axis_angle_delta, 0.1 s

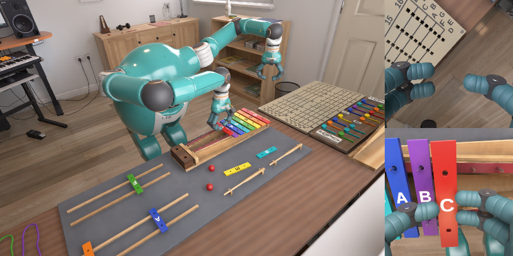R 384 76 92, 1 0 -100, -9 -100 0, 16, tips 0 -18 130, 12 14 131, -12 14 131. L 339 469 173, 0 0 -100, -84 -53 0, 28, tips 0 23 129, 12 -22 130, -12 -22 130. Base. Camera 956 -511 662, -66 49 -57, 64 77 -7

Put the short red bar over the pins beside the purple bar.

right position: 0.0 -0.1 -0.7; rotation: 0.28 -0.64 0.72 0.2; gripper: 0.1; thumb: 0.0 0.5 -0.3; index: 0.0 -0.3 -0.1; middle: 0.0 -0.4 -0.2
left position: 0.0 0.0 0.0; thumb: 0.0 -0.1 0.0; index: 0.0 0.0 0.0; middle: 0.0 0.0 0.0
base: 0.0 0.0 0.0
